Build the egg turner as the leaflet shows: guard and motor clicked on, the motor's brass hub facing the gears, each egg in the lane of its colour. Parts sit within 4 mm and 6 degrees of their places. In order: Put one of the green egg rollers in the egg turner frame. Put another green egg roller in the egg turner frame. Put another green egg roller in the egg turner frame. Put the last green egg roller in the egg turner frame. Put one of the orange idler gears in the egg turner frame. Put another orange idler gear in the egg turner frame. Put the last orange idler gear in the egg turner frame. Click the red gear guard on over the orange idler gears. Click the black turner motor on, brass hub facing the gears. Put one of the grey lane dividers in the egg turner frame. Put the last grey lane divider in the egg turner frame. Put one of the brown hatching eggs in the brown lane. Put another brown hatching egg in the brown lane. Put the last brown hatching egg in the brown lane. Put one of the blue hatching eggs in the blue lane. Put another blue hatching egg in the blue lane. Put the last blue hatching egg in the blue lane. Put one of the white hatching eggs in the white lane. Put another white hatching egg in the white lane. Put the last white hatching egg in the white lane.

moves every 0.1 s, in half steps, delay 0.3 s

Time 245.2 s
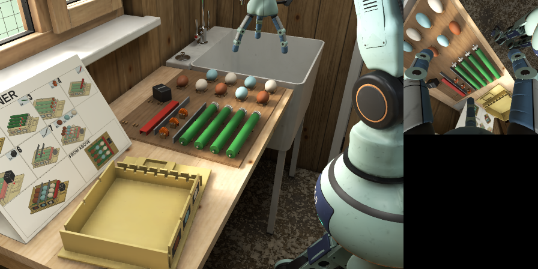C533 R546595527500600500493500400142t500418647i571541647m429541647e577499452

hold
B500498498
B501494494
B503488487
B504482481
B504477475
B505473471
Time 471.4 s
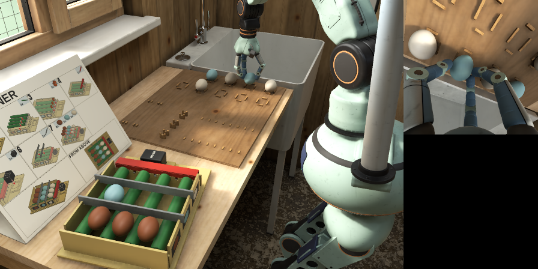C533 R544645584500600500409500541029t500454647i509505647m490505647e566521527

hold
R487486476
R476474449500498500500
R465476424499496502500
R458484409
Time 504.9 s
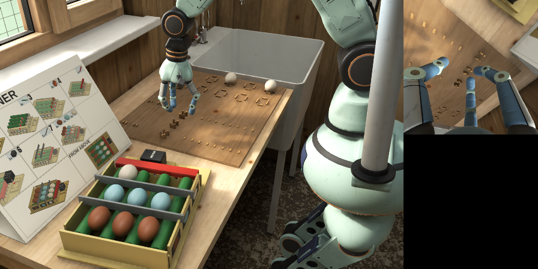C533 R483633501492600499405493531041t500446647i513508647m486508647e548510485

R542500596501504496500
R542500596501504496500
R544500598501504496500
R543500594
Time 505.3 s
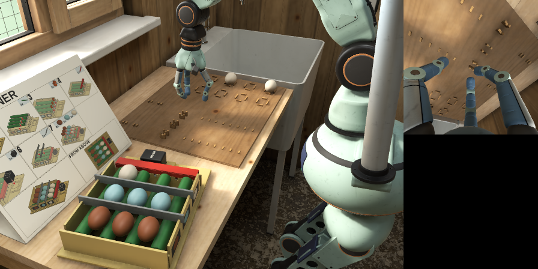C533 R493633522494600499406494533041t500446647i513508647m486508647e552509493

R544502596501502498500
R544500596501504496500
R542500596501504496500
R544502596501504496500
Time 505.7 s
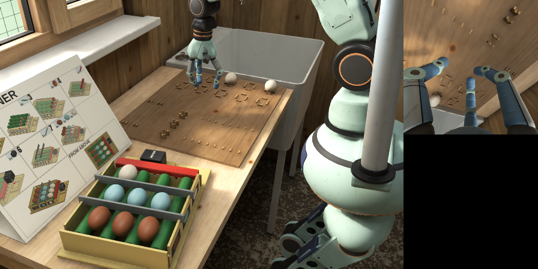C533 R503633543496600499407496536041t500446647i513508647m486508647e555511502

R543502594
R542504596501504498500
R543508594501504498500
R541514587501502496500
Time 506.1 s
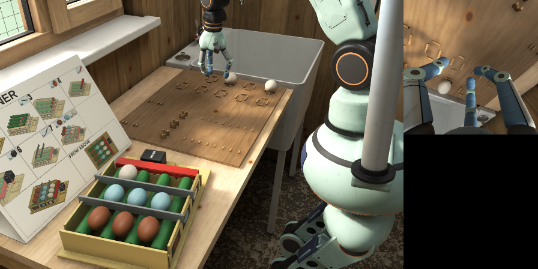C533 R512633564498600499408498538041t500446647i513508647m486508647e557515512

R535520576501502496500
R525528556
R515530535502502501500
R509522518
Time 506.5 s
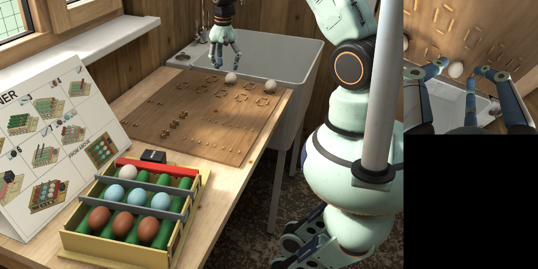C533 R522634584499600499408500540041t500446647i513508647m486508647e559522523

hold
R500502500
R500500500
hold
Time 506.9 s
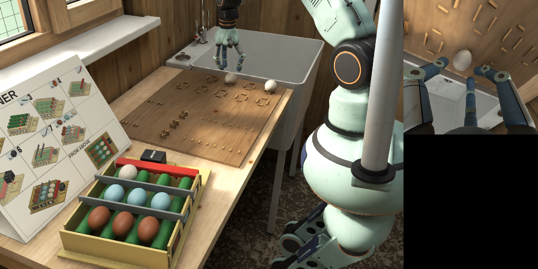C533 R526640592500600499409500541041t500446647i513508647m486508647e559528530

hold
R500522500
R500544500
R500548500
R500532500
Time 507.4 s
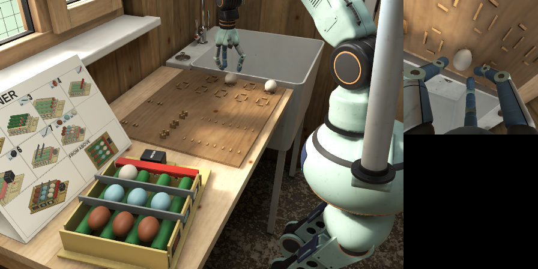C533 R526640593500600500409500541041t500446647i513508647m486508647e559528530

R501518498
hold
hold
hold
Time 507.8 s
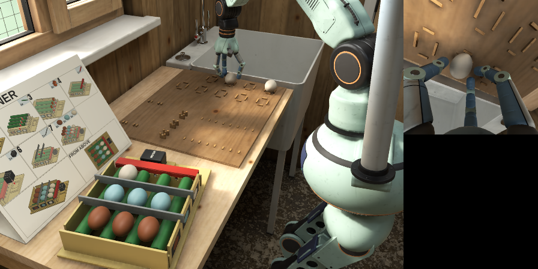C533 R526649593500600500409500541041t500446647i513508647m486508647e558532532

Rt500510499i497498500m503499500
hold
Rt500509500m503499500
Rt500507500i497498500m503498500
Rt500508500
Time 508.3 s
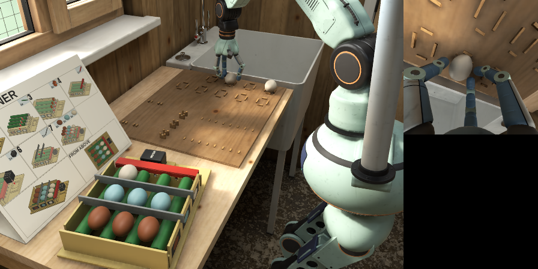C533 R526650593500600500409500541038t500448647i513507647m487507647e558532533

Ri497498499m503497499
Ri496497498
Ri495496497m503496498
Ri495495497m503496499
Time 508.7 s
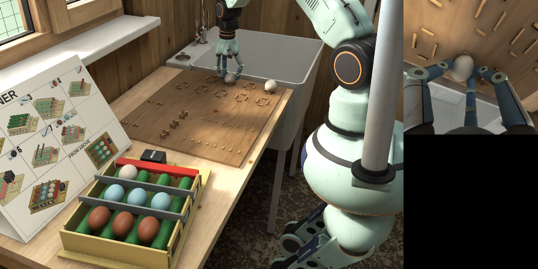C533 R526649592500600500409500541031t500454647i510506648m489507648e558532532

Rm503497499
Ri495495497
hold
hold
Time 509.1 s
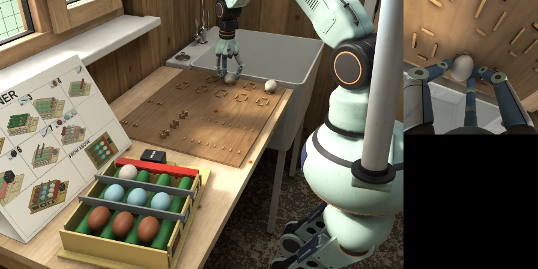C533 R526649592500600500409500541030t500454647i509505647m490506648e558532532

hold
R499500502
R499492502
R497482501
R500472500
R501468498
R501478498
